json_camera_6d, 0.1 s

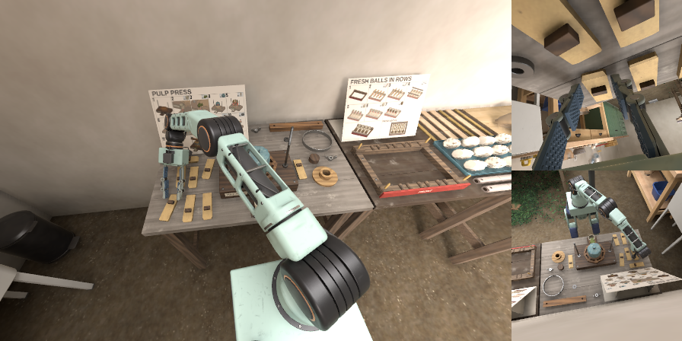R -336 94 747, -9 99 13, 99 10 -7, 46. Base. Camera 668, 0 -63 -78
{"arm": {"position": [-0.336, 0.094, 0.747], "rotation": [0.087, -0.117, 0.989, 0.992, 0.105, -0.074], "gripper": 0.046}, "base": [0.000, 0.000, 0.000]}

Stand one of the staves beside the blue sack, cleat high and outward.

{"arm": {"position": [-0.336, 0.096, 0.750], "rotation": [0.086, -0.119, 0.989, 0.992, 0.105, -0.074], "gripper": 0.046}, "base": [0.000, 0.000, 0.000]}
